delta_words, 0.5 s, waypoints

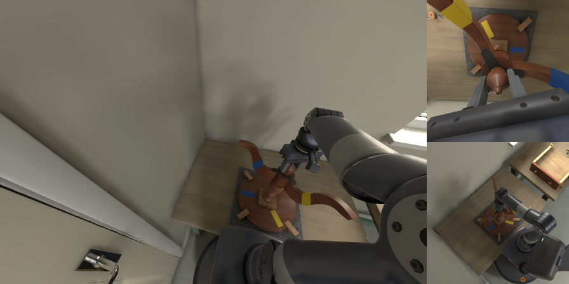R 285 464 288, 0 100 0, -100 0 -7, 37. Base. Camera 785, 0 74 67, 100 0 0

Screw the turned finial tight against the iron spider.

R up 1 ccw 18 open 15 B499500500
